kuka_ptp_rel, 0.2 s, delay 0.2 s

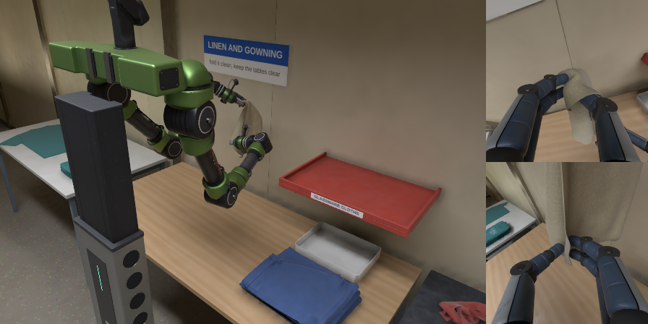R joints -11 20 90 73 -84 43, 655 80 421, 60 69 -41, 72 -69 -12, 5, tips 0 -13 145, 12 9 147, -12 9 147. L joints -2 34 111 40 -98 69, 730 123 605, 88 -8 -47, -25 -92 -30, 0, tips 0 7 146, 12 -6 147, -12 -4 147. Torso joints 804. Base. Camera -600 -1007 1107, 69 58 -43, 65 -76 1

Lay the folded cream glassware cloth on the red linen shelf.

R: GRIP(0.0)
R: SET_thumb({thumb_x 0.0, thumb_y 2.8, thumb_z 0.0})
R: SET_index({index_x 0.0, index_y -3.3, index_z -0.3})
R: SET_middle({middle_x 0.0, middle_y -3.8, middle_z -0.4})
L: GRIP(0.5)
